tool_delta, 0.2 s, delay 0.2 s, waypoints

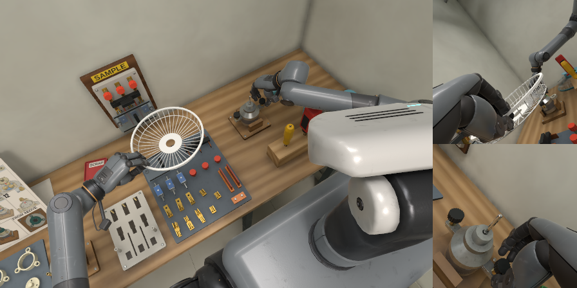R 103 824 659, 0 100 0, -70 0 71, 30, tips 17 23 123, 26 70 125, 6 70 124, -13 40 66. L -278 699 339, 43 73 53, -46 68 -56, 0, tips 17 -42 123, 24 -54 124, 6 -51 124, -14 -43 57. Base. Camera 928, -8 87 50, 100 9 0

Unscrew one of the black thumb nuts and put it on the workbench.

R500500502500500500492t500504500i500495500m500496500r500500500 L501499499499500499501t509455469i497532478m500528478r500500500 B500500500
